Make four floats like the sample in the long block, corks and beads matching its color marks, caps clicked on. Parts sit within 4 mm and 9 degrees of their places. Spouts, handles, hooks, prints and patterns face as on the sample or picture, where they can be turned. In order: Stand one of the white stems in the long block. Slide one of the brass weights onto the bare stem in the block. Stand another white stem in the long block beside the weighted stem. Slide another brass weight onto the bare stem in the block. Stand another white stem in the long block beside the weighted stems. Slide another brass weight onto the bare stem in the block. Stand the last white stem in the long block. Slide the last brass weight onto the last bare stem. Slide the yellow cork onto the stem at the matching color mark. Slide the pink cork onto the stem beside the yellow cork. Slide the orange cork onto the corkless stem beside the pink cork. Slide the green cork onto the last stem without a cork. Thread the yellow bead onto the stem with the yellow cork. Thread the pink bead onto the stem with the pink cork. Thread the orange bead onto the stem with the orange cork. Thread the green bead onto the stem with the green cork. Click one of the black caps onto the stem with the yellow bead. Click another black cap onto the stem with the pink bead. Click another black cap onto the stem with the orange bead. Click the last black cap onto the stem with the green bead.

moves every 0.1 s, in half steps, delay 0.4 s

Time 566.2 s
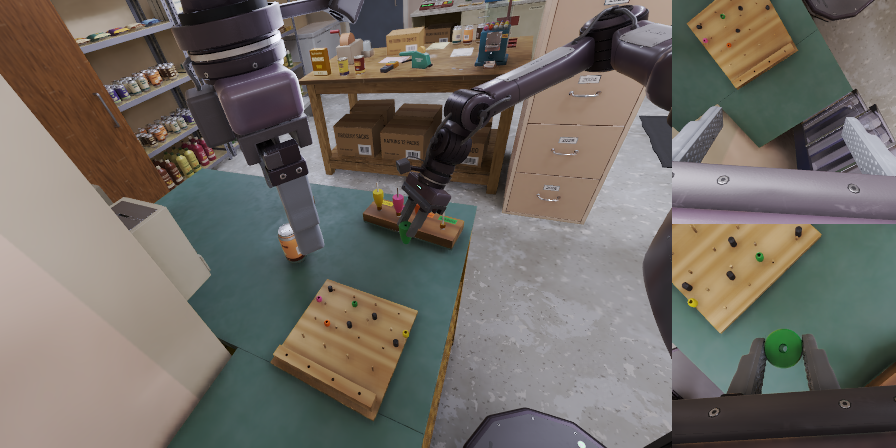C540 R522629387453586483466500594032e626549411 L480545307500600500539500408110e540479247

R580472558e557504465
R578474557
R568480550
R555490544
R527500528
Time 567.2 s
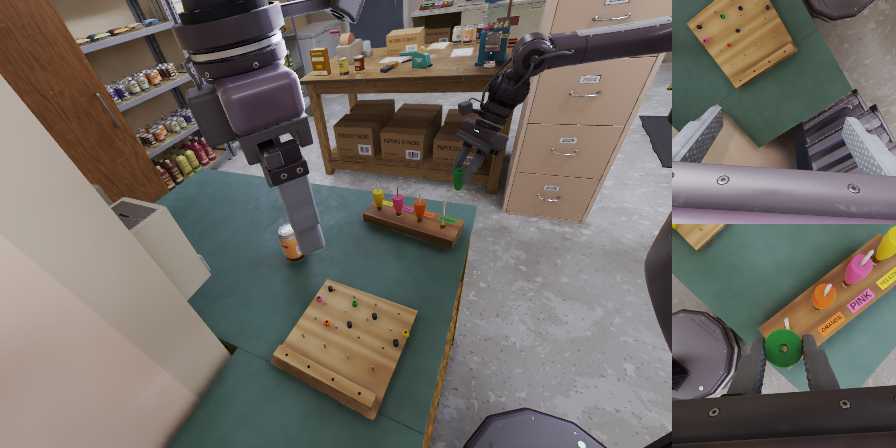C540 R560618418453586483466500594032e659547395 L481545307500600500539500408110e540479247

hold
R502498498
hold
hold
R499498496
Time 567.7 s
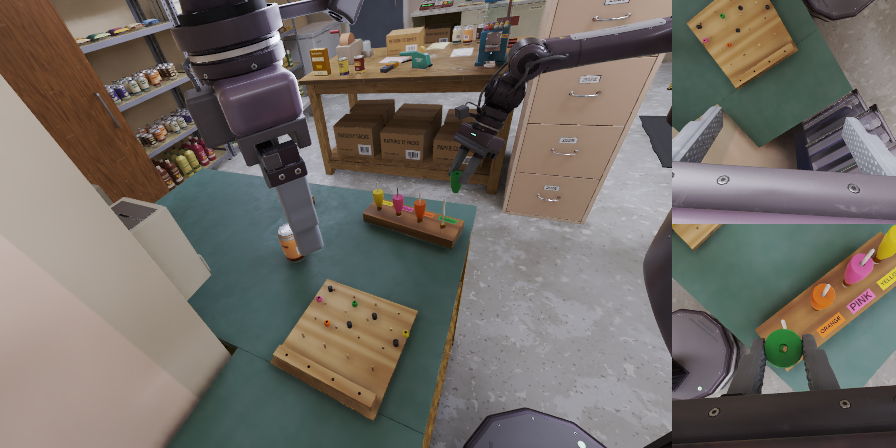C540 R559620418453587483466500594032e658547396 L480545307500600500539500408110e540479247

R499498496
hold
hold
R489498494
R478498487
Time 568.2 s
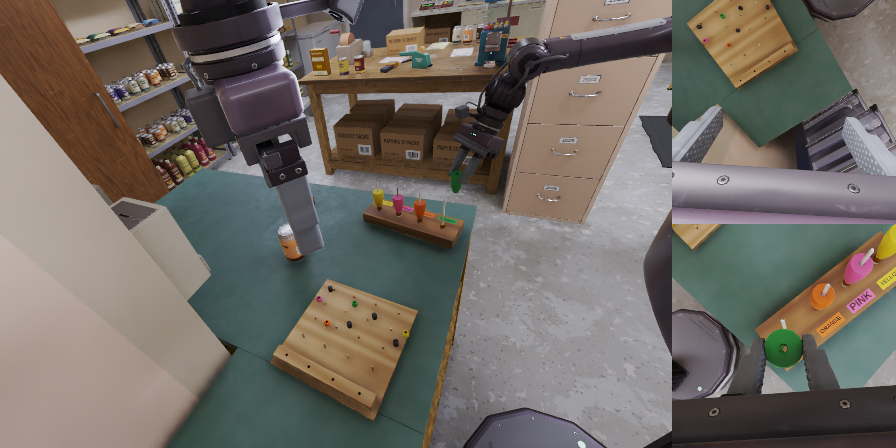C540 R559620418453587483466500594032e658547396 L480545307500600500539500408110e540479247

R474500486
R474500488
R480502489
R486504490
R495504493
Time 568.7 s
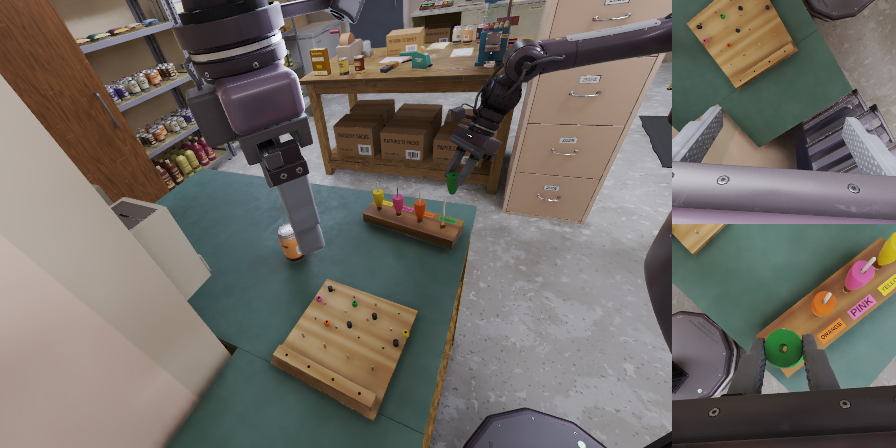C540 R555620417453587483466500594032e656547397 L480545307500600500539500408110e540479247

R499506496
R502508498
R502514498
R501528496
R499544496
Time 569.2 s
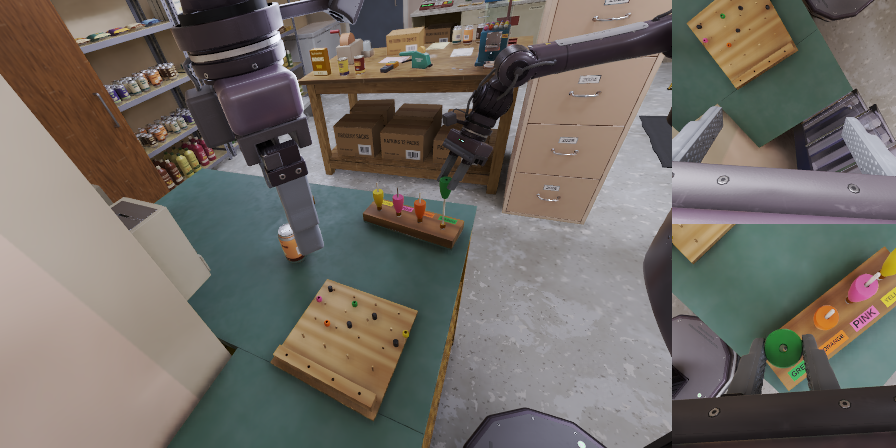C540 R551622415453587483466500594032e653547400 L480545307500600500539500408110e540479247

R500560498
R502568500
R502562498
R502550498
R502534498
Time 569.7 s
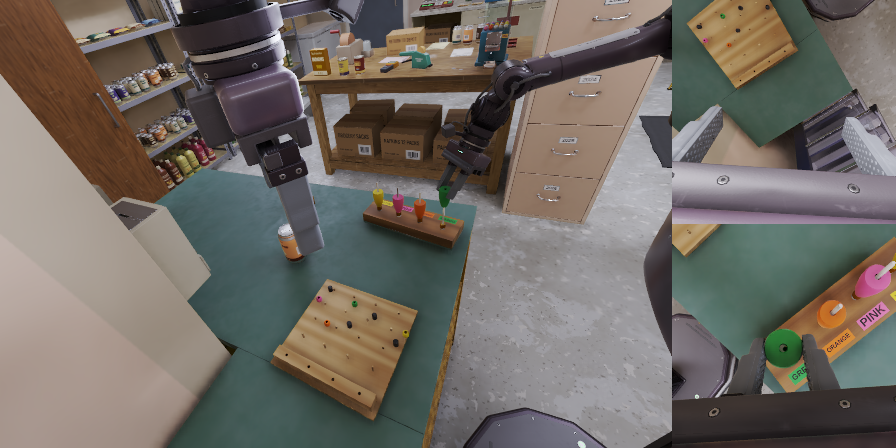C540 R551631415453587483466500594032e651547401 L480545307500600500539500408110e540479247

R501518496500500500510
R502506498
hold
hold
hold
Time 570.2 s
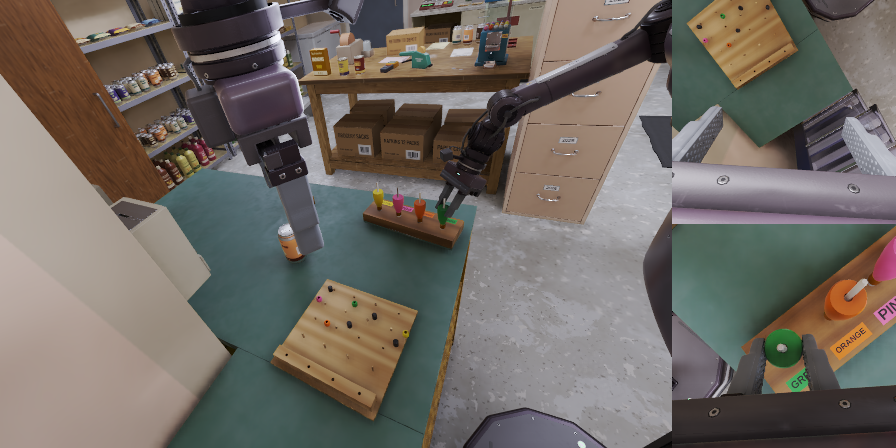C540 R551645415453586482466500594032e646547404 L480545307500600500539500408110e540479247

hold
R512480502e513506494
R527458506502500500483
R544436507
R549424505
R535434493500498500500
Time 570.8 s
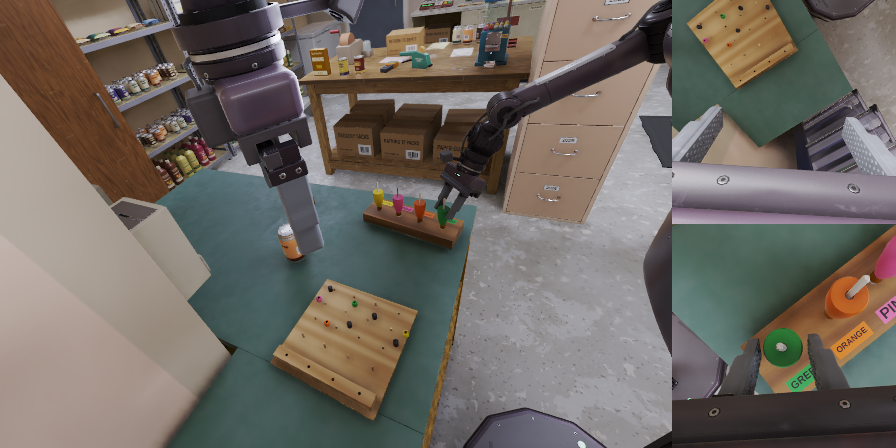C540 R551645415453587482466501594042e645547404 L480545307500600500539500408110e540479247

R514454472498494500500e520502487
R484482446498494500500e500510498
R460506427500494500500
R446522415500492500500
R443528410500492500500
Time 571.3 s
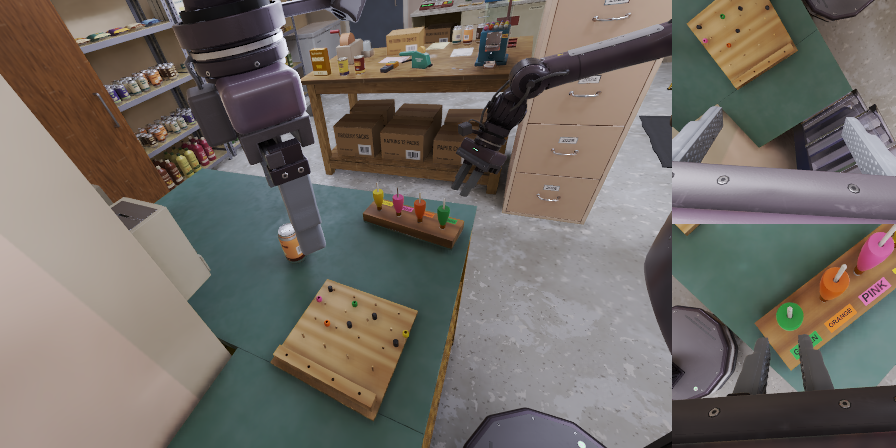C540 R561629416453587483465499594025e658546396 L481545307500600500539500408110e540479247

R443530410500492500500
R443530410500492500500
R442532412500492500500
R442532412500492502500
R442530412500492502500
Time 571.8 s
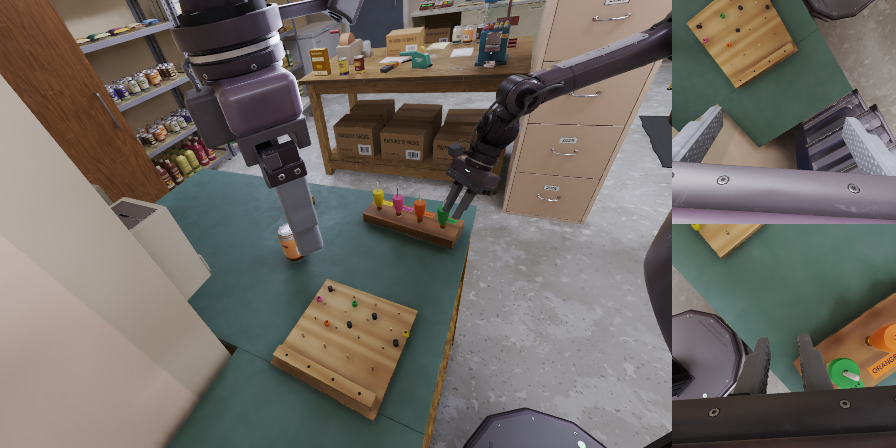C540 R548633394455587479458500591025e652547400 L480545307500600500539500408110e540479247

R443530410500492500500
R442530410500492500500e386518520
R442530412500492502500
R442530414502492502500
R446534411500492500500
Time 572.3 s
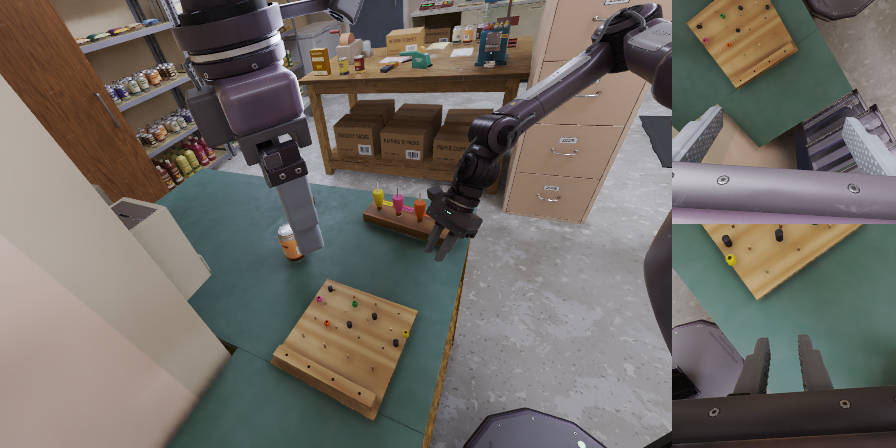C540 R532642370456587475451500587025e630550410 L480545307500600500539500408110e540478247

R449538419500492500500
R457540432500494500500
R471536454
R486528474500498502500
R496518488
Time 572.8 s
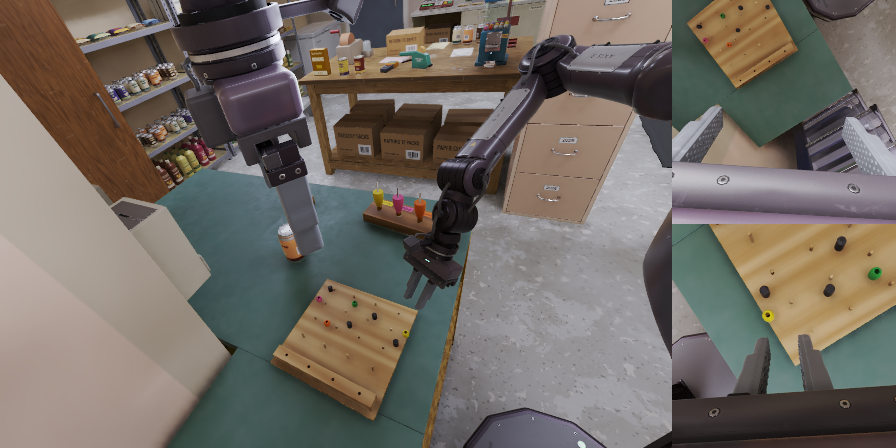C540 R516652346458587472445500583025e598557411 L480545307500600500539500408110e540479247

R501510496
R502504500
hold
hold
R500510498
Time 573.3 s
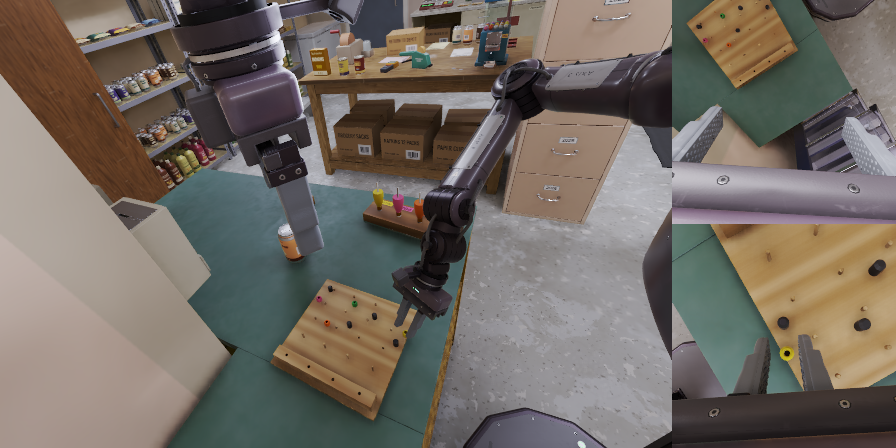C540 R510660337459586471442500582025e585564406 L480545307500600500539500408110e540478247

R500520498
R502522498
R502518500
R502512498
R502506498e489498496
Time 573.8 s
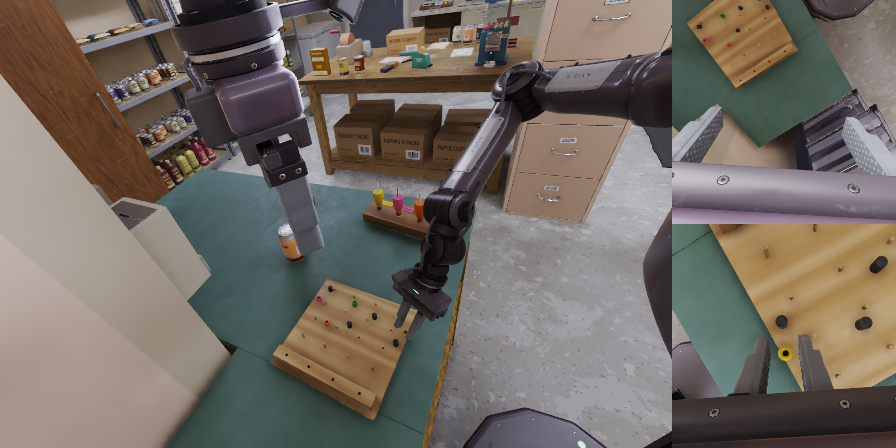C540 R510662337459586471443500582025e584565406 L480545307500600500539500408110e540478247

hold
hold
R500498498
R500498498500500500475
hold
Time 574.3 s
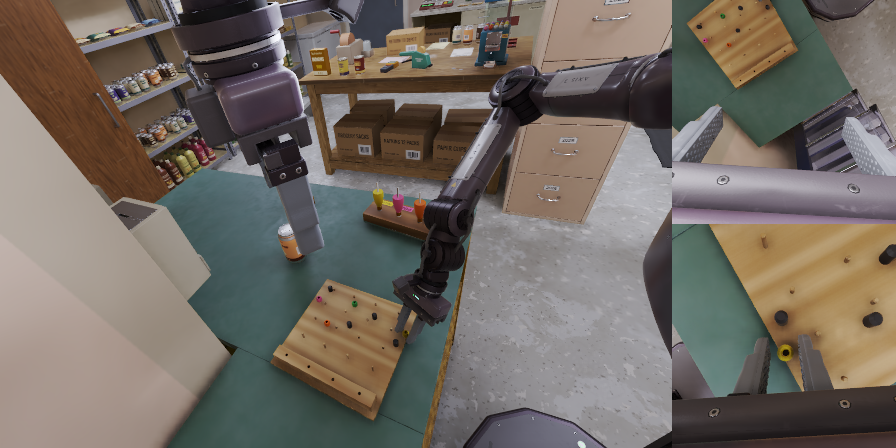C540 R510666337459586471442500582025e583567405 L480545307500600500539500408110e540478247

hold
hold
R502500498
hold
hold
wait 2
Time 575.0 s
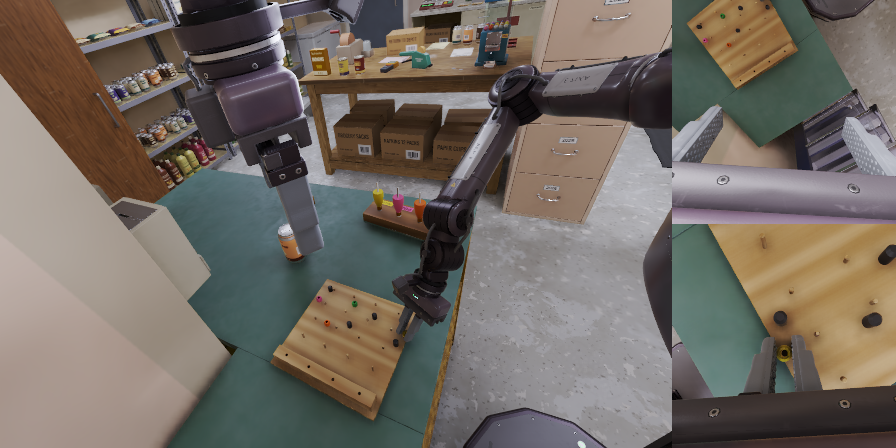C540 R510666337459586471442500582014e583567405 L480545307500600500539500408110e540478247

R503482506
R503466518
R501454546
R505452572
R507456586
R506462592
R505466596
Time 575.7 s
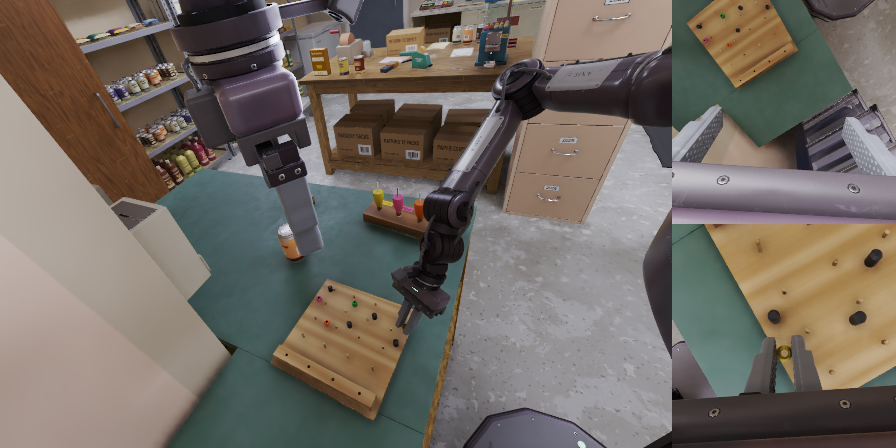C540 R510662341459586471442500582013e585564406 L480545307500600500539500408110e540478247

R505468594
R505470594
R505470594
R505468596
R507468596
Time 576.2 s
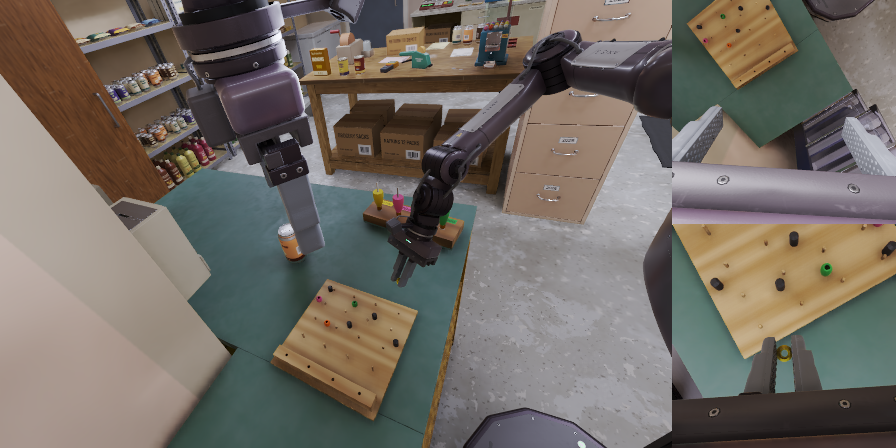C540 R511651366459586471442500582013e600556412 L480545307500600500539500408110e540478247

R507470596
R505468596e498482502
R506468594
R505468594
R505470594
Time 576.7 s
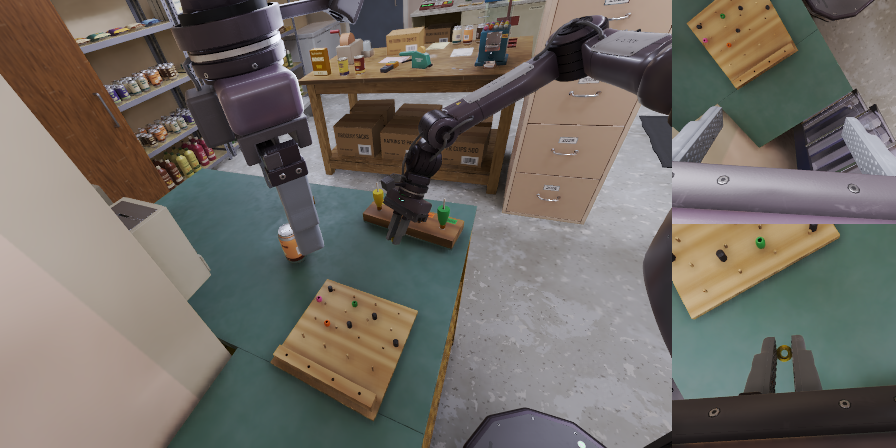C540 R512643394459586471442500582013e610551413 L480545307500600500539500408110e540478247

R505470594
R507468596
R506470594502500498500
R503474585
R499478573
